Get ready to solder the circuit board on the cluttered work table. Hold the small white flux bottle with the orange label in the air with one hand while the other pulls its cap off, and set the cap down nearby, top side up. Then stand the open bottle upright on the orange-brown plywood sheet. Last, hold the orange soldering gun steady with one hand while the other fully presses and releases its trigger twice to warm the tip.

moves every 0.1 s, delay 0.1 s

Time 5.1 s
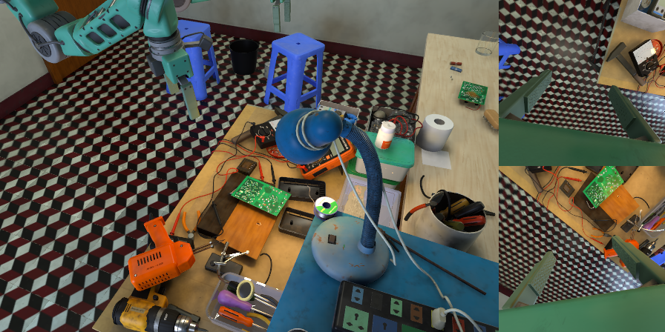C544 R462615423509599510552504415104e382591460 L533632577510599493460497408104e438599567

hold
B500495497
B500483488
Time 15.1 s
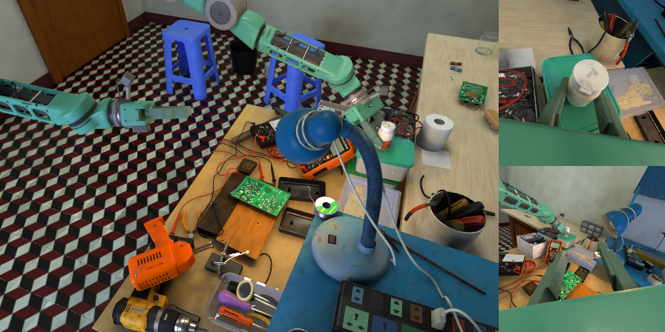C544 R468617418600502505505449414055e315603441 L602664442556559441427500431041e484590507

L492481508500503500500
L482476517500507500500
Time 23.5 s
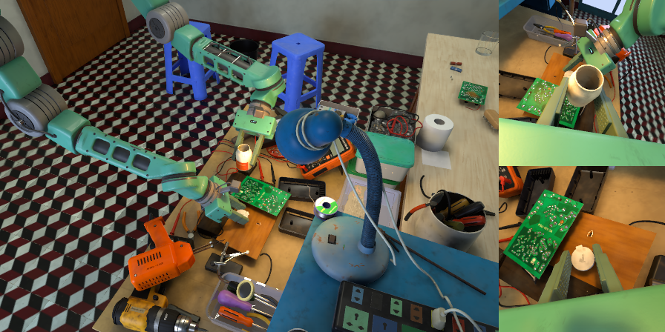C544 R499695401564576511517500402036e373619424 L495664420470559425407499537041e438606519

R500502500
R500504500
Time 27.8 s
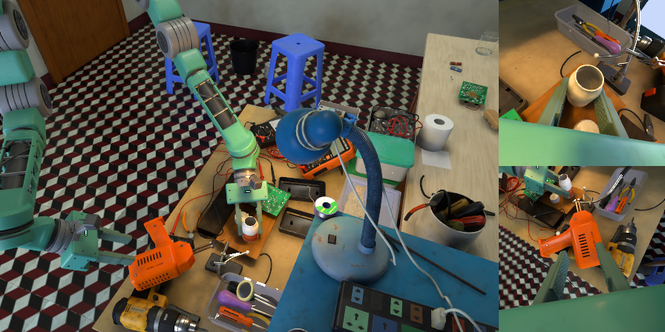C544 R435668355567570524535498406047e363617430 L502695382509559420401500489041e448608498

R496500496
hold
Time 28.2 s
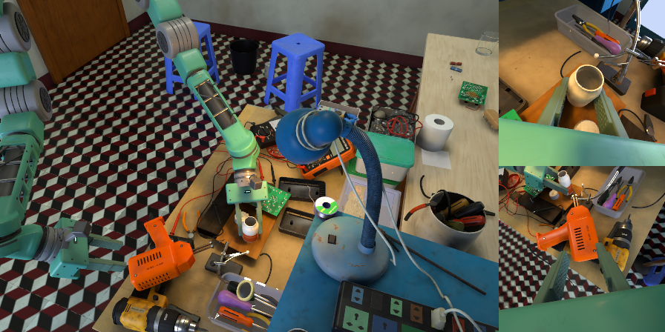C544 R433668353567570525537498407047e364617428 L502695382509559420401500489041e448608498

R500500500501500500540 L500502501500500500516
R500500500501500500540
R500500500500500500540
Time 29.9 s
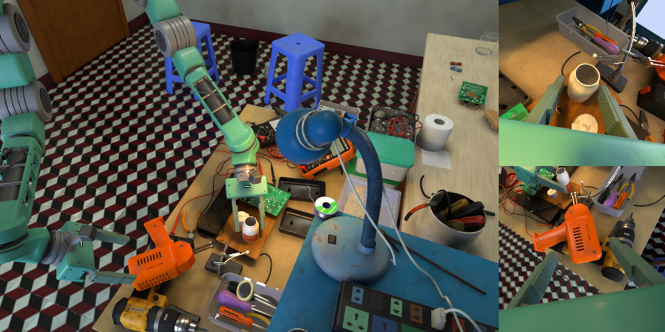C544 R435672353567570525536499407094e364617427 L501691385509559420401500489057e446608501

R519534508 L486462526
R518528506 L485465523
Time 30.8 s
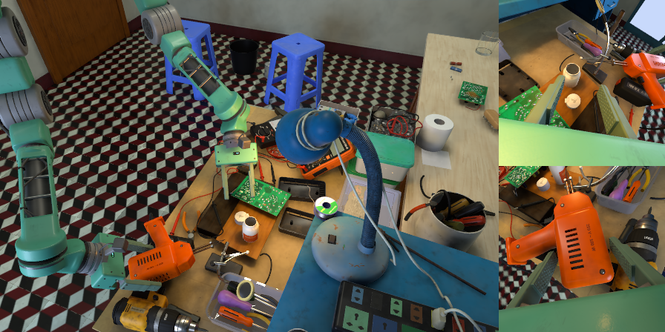C544 R444687357567570525536499407094e365619425 L495674397509559420401500489057e433607519

hold
R500499499
L499501499
hold
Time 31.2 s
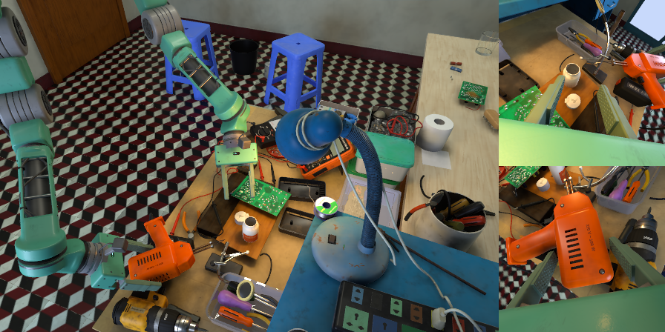C544 R444687357567570525536499407094e365619425 L495674397509559420401500489057e433607519

hold
hold
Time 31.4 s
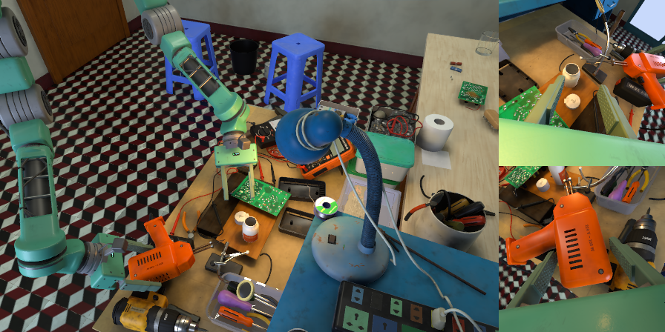C544 R444687357567570525536499407094e365619425 L494674397509559420401500489057e433607519

R500500500500500500460 L494499498502501499460
R500500500500500500460 L486499495504503499460
R499500500500500500460 L474500491507505498460
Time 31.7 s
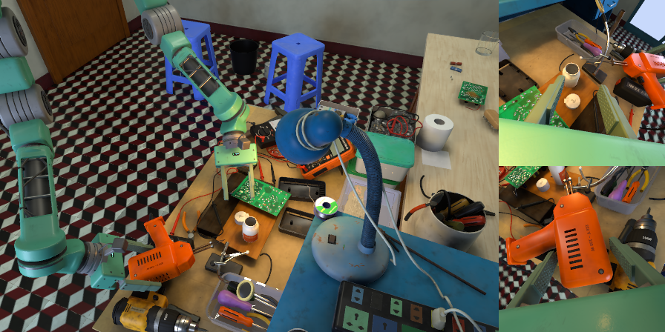C544 R444687357567570525536499407094e365619425 L494674397509559420401500489057e433607519

L464501489509507498500
R500500500500500500464 L455500487511509497500
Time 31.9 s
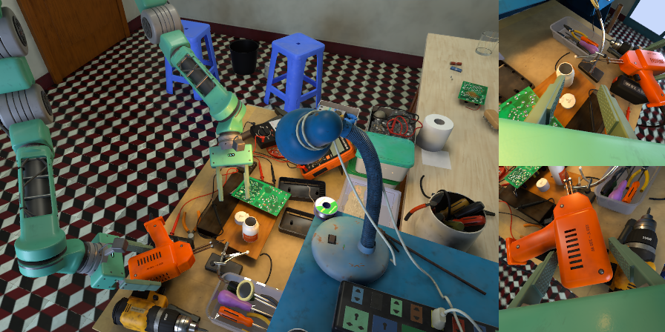C544 R444687357567570525536499407088e365619425 L490674395507562422400502492057e433606518

R500500500 L451500485513510496460
L453503483513510496460
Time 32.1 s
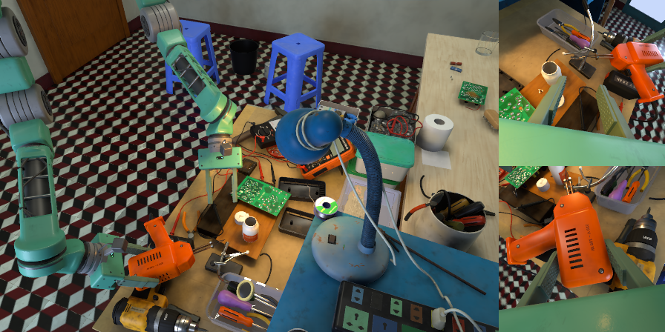C544 R444687357567570525536499407072e365619425 L481674393504568426400504498049e432604517

L459507481511508497460
L469513480508506498500
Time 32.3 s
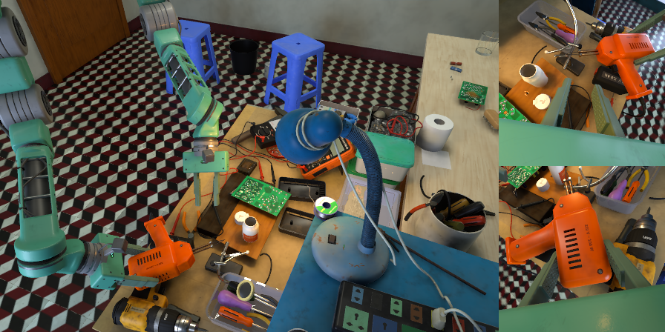C544 R444687357567570525536499407072e365619425 L471674389502574433400507505032e432603515

R500499500500500500500 L479518479505504499500
L488522480
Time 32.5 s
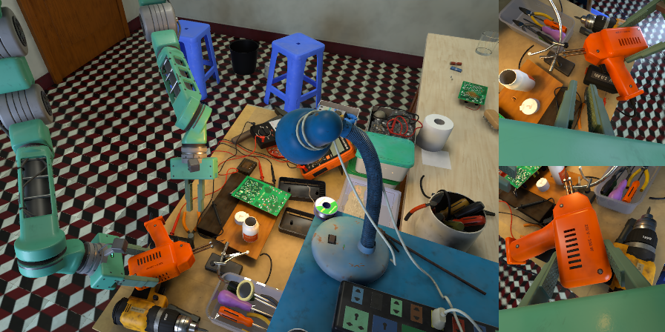C544 R444687357567570525536500407071e365619425 L465676385500578437401508510014e433602511

L494522481
L496522483
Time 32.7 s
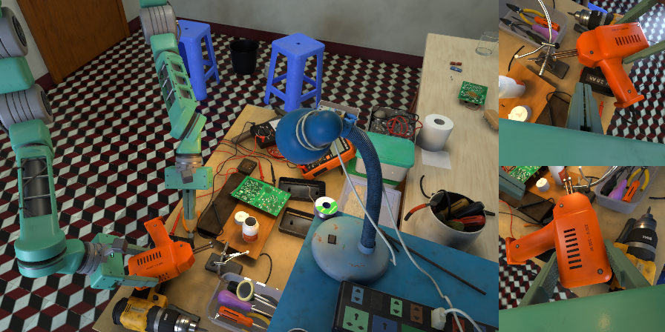C544 R444687357567570525536500407071e365619425 L462681381499579439401508512000e434602506

L496520484
L494514488
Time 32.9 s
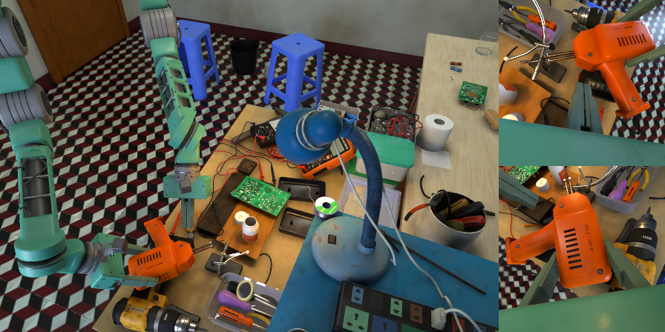C544 R444687357567570525536500407071e365619425 L461685378499579439401508512000e435602501

R501499500 L491507492
R504499502501501499500 L490503495
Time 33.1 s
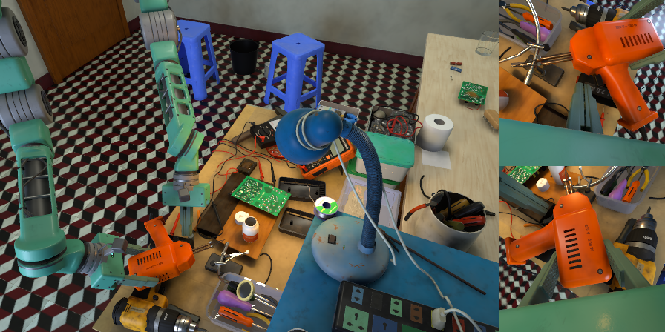C544 R444687357567570525536500407071e365619425 L460688375499579439401508512000e436602497

R507499503501502498500 L489501496
R510499505502503497500 L489501496
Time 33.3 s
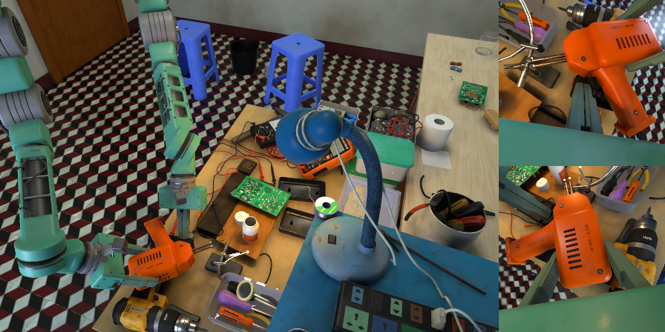C544 R444687357567570525536500407071e365619425 L458689374499579439401508512000e435602497

R513499506502504496500 L488500495
R514499507502505495500 L487501494
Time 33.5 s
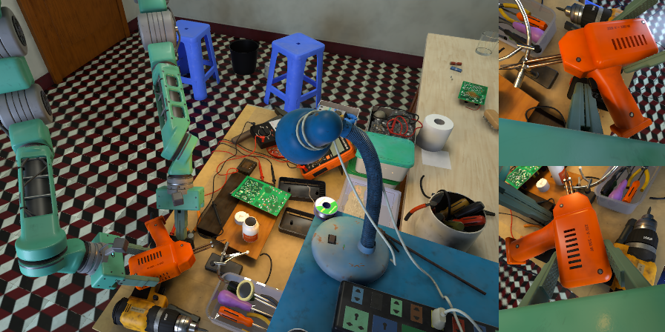C544 R444687357567570525536500407071e365619425 L457689373500579439401509511000e435602496

R516499507 L485501494
R516499507503506495500
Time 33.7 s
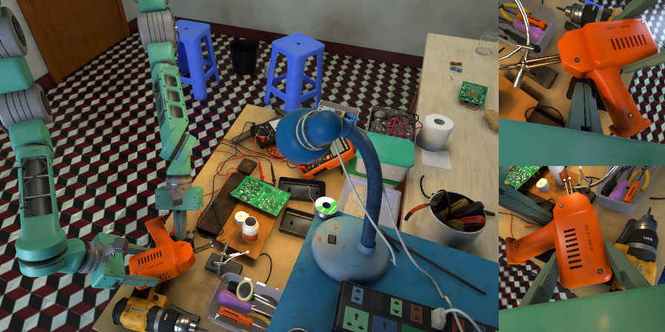C544 R444687357567570525536500407071e365618425 L457689373501579439401509511000e435602497

R516499507503506495500
hold
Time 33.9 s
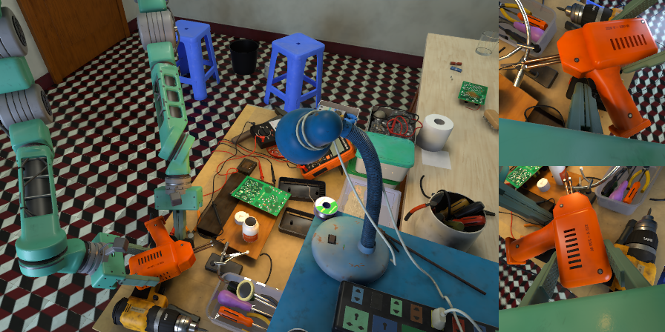C544 R444687357567570525536499407071e365619425 L457689373502579439401510510000e435602497

hold
R512499506502505496500 L491500495
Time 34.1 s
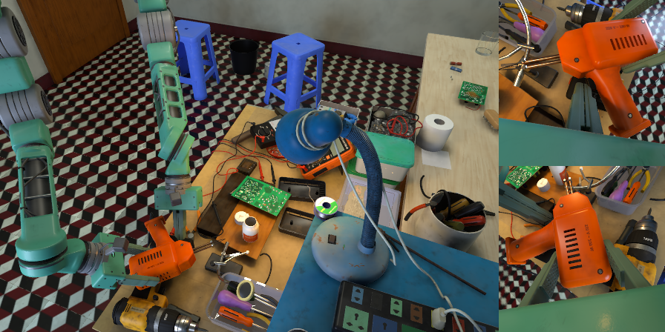C544 R444687357567570525536499407071e365619425 L457689373502579439401510510000e435602497

R507500504502504498500 L497500497
R503500502501502499500 L502500499
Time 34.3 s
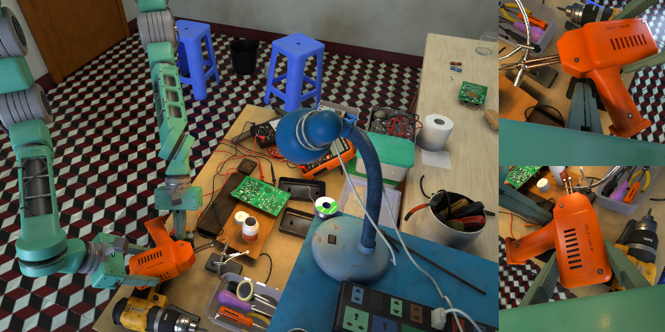C544 R444687357567570525536499407071e365619425 L457689373502579439401510510000e435602497

R499501500501501500500 L506500500
R498501499500500500500 L508500501
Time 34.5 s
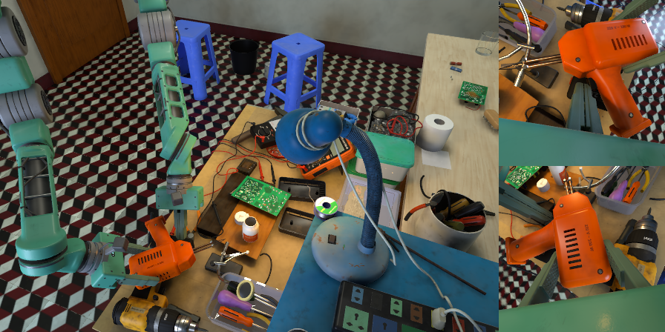C544 R444687357567570525536499407071e365619425 L457689374500579439401509511000e435602497

L506500501
L501500500
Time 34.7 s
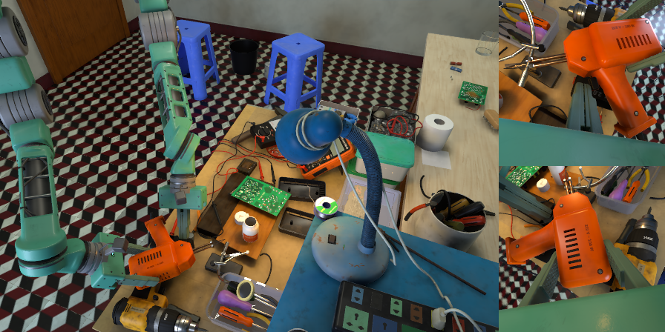C544 R444687357567570525536500407071e365618425 L459689374500579439401509512000e435602497

R500500500 L497500499
R504500502500501499500 L491500497
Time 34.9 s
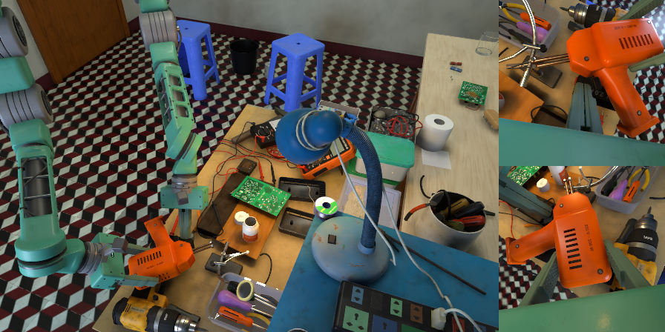C544 R444687357567570525536500407071e365618425 L460689374499579439401508512000e436602497

R509500504501503497500 L487500495
R513499506502504496500 L485500495
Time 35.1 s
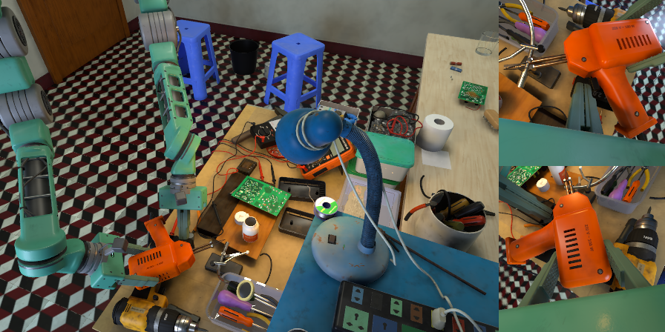C544 R444687357567570525536500407071e365618425 L458689374499579439401508512000e435602496

R516499507502505495500 L484500495
R517499507 L484500494
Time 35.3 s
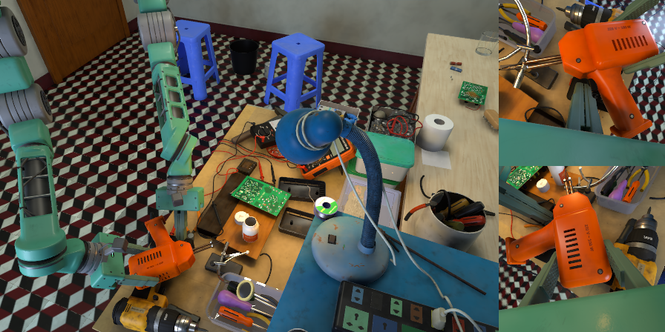C544 R444687357567570525535500406071e365618425 L457689373500579439401509511000e435602496

hold
R516499506503507495500
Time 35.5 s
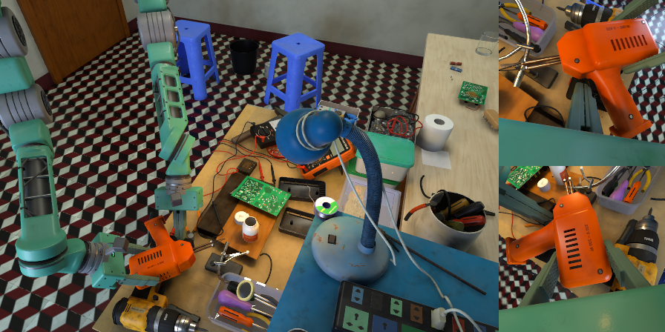C544 R444687357566570526537500407071e365618425 L457689373502579439401510510000e435602497

hold
hold
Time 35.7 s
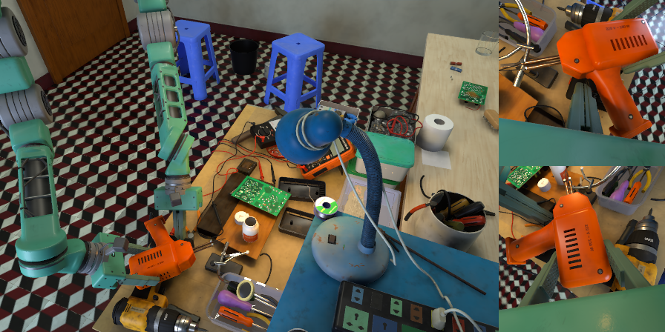C544 R444687357566570526537500407071e365618425 L457689373502579439401510510000e435602497

R512499505502506496500 L491500495
R507500503501504497500 L497500497
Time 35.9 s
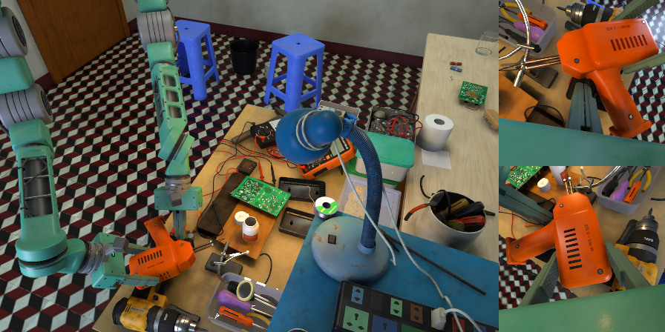C544 R444687357566570526537500407071e365618425 L457689373502579439401510510000e435602496

R503500501501503499500 L502500499
R499501499500501500500 L506499501
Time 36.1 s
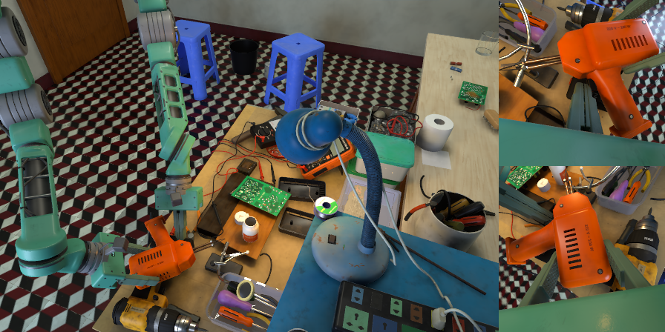C544 R444687357567570525536500407071e365618425 L457689373501579439401509510000e435602496

R498501499500500500500 L509497504
L508494506
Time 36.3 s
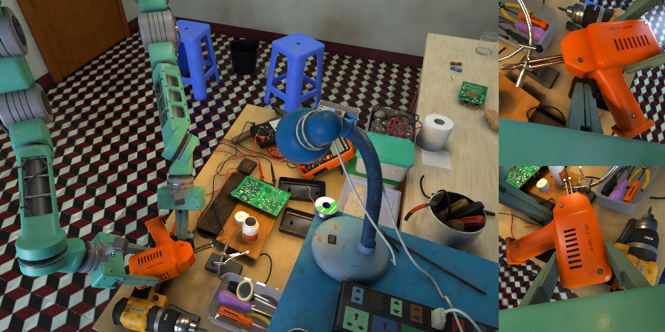C544 R444687357567570525535500406071e365618425 L458689374500579439401509511000e435602497

L508488511
L507483516
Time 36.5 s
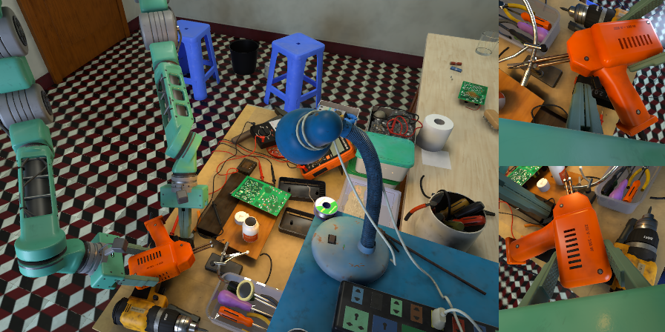C544 R444687357567570525536500407071e365618425 L460688375499579439401508512000e436602498

L505480518
L503481515
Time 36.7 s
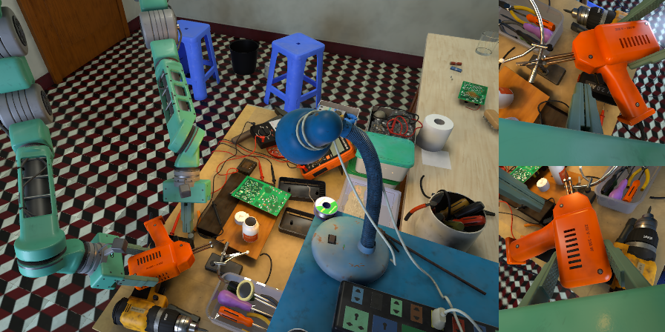C544 R444687357567570525536500407071e365618425 L462685378499579439401508512000e435602501

L501488509
L500496504
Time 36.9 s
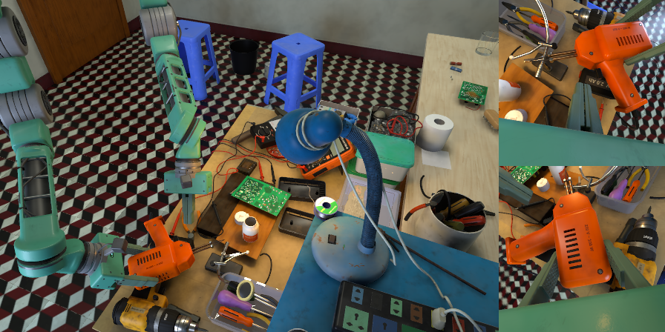C544 R444687357567570525536500407071e365618425 L462681381499579438401508512000e434602505

hold
hold
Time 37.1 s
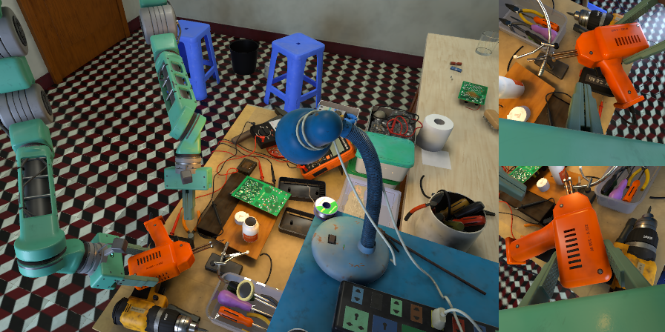C544 R444687357567570525536500407071e365618425 L462680382499579439401508512000e434602506

R500500500500500500521 L500500500500500500530
L500500500
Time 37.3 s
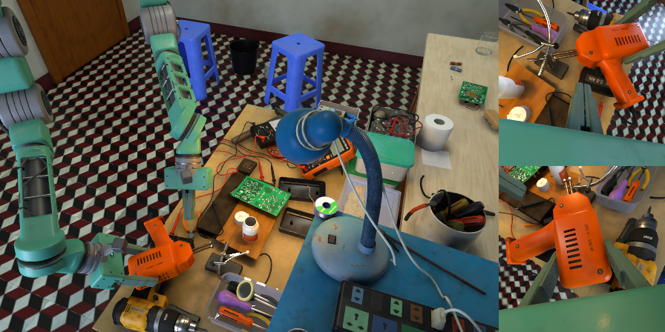C544 R444687357567570525536500407071e365618425 L462680382499579439401508512000e434602506

hold
hold
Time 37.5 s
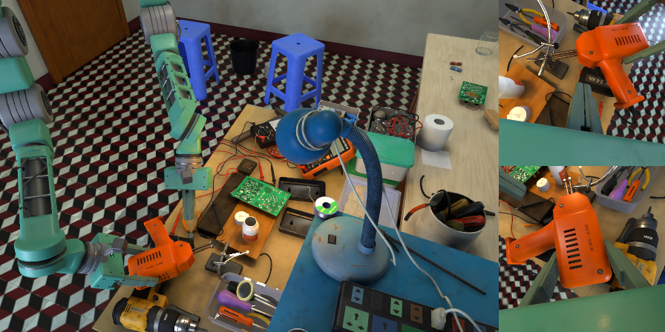C544 R444687357567570525536500407071e365618425 L462680382499579439401508512000e434602506

R500500500
hold
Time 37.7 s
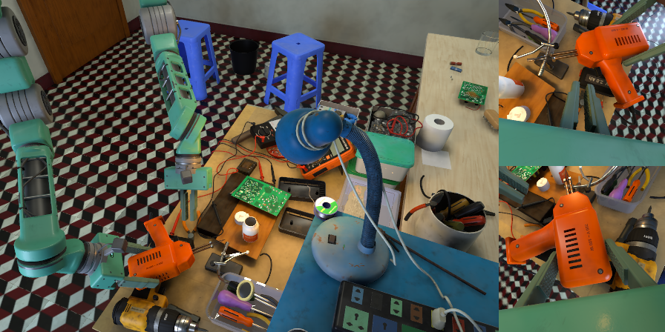C544 R444687357567570525536500407083e365618425 L462680382499579439401508512015e434602506

hold
hold
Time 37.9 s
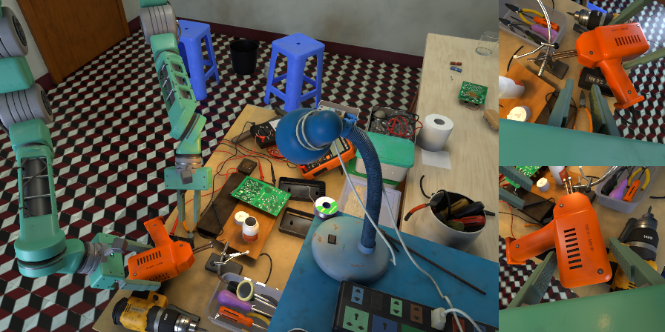C544 R444687357567570525536500407092e365618425 L462680382499579439401508512030e434602506

R500499500
R497495499 L500497502
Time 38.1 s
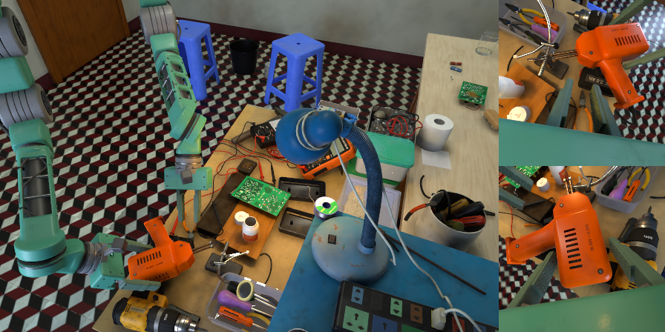C544 R444687357567570525536500407092e365618425 L462680382499579439401508512030e434602506

R493488497 L500493505
R487479495 L500487510
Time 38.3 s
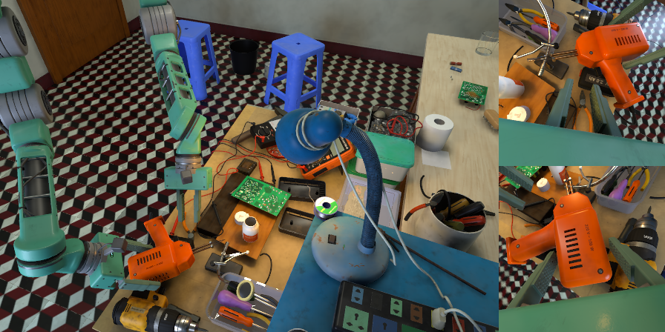C544 R443687357567570525536500407092e365618425 L462680382499579439401508512030e434602507

R482472494e498500506 L500483513
R480467492e498500505 L500482515
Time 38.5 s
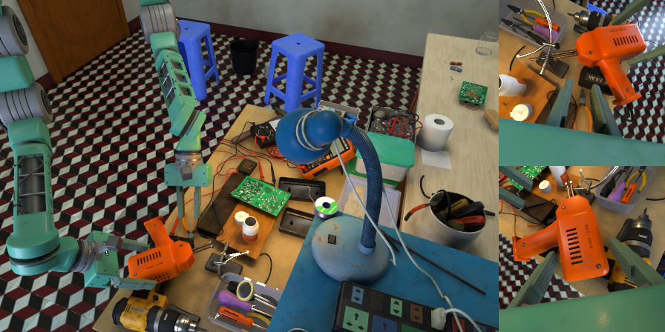C544 R441683356567570525535500407092e365618426 L462677384499579439401508512030e433602509

R479469493e499500504 L500482514
R484474493 L500485512
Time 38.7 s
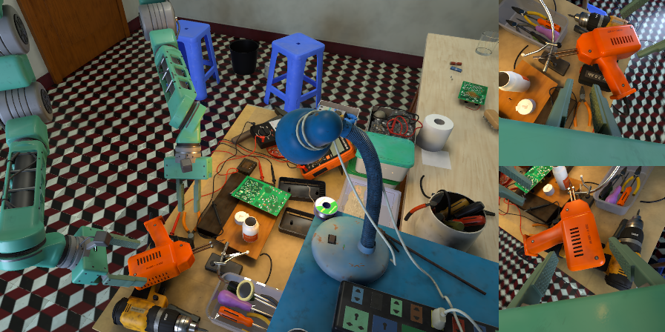C544 R437677355567570525535500406092e364618427 L462674387499579438401508512030e432601512

R489482496 L501489508
R495490498
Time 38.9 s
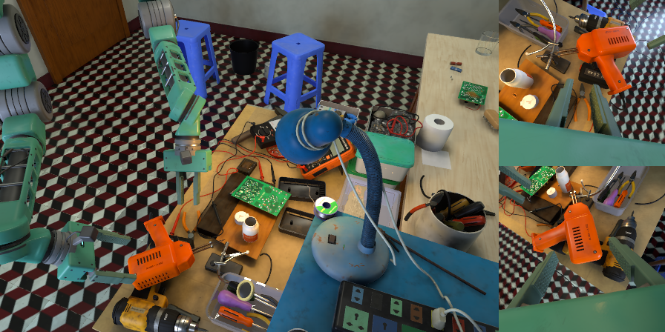C544 R433671353567570525535500406092e364618428 L462670389499579438401508512030e431601515

L500498501
hold
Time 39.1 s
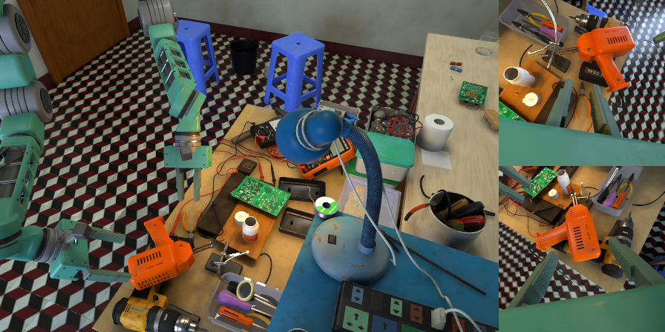C544 R432669353567570525535500406092e364618428 L462669390499579439401508512030e431600516

hold
hold
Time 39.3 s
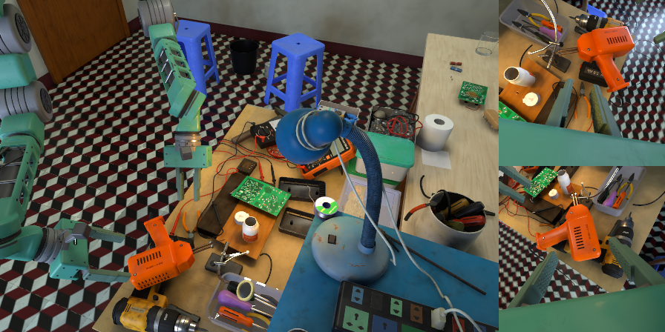C544 R432669353567570525535500407092e364618428 L462669390499579439401508512030e431600516

hold
hold
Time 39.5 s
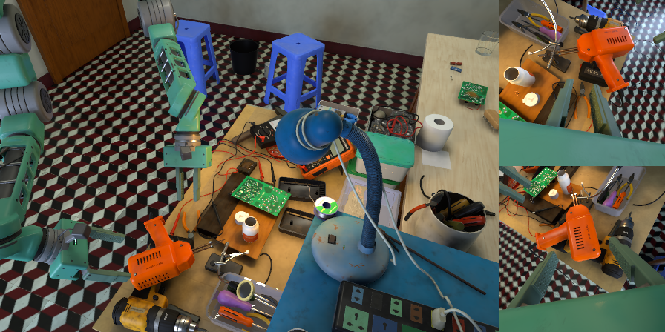C544 R432669353567570525536500407092e364618428 L462669390499579439401508512030e431600516

hold
hold
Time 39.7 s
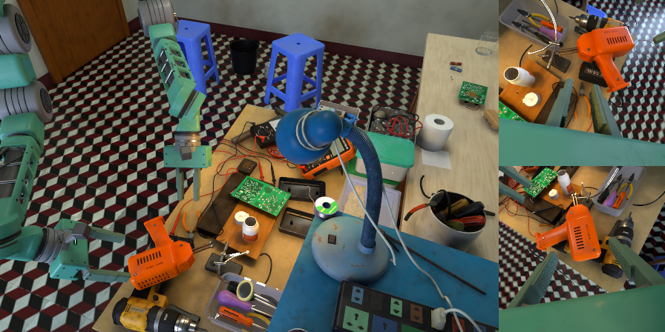C544 R432669353567570525536500407092e364618428 L462669390499579439401508512030e431600516

hold
hold
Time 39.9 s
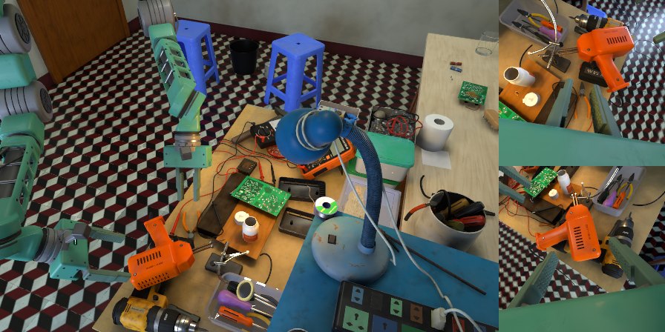C544 R432669353567570525536500407092e364618428 L462669390499579439401508512030e431600516

hold
hold
